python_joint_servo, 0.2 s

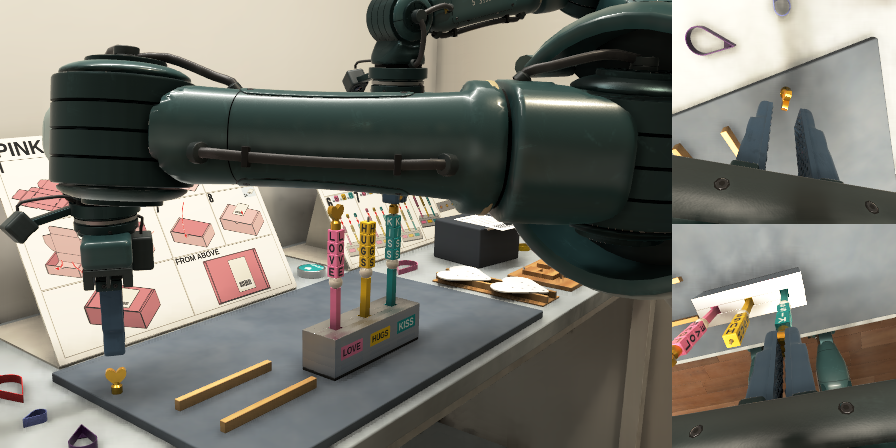R joints 123 20 -112 99 -60 77 71, 419 -44 208, 0 0 -100, -1 -100 0, 5. L joints 93 42 -101 75 95 -81 -91, 556 272 76, 1 -1 -100, 83 -56 1, 21. Torso joints 338. Base. Camera -101 686 370, 63 -75 -22, -76 -65 1
right.servo_j([2.155, 0.341, -1.948, 1.735, -1.049, 1.352, 1.235])
right.gripper.move(0.005)
left.servo_j([1.628, 0.726, -1.763, 1.314, 1.659, -1.420, -1.589])
left.gripper.move(0.021)
torso.move(0.338)
base.move(0.000, 0.000, 0.000)

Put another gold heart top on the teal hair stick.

right.servo_j([2.150, 0.340, -1.950, 1.731, -1.047, 1.354, 1.231])
right.gripper.move(0.000)
left.servo_j([1.628, 0.726, -1.763, 1.313, 1.659, -1.420, -1.590])
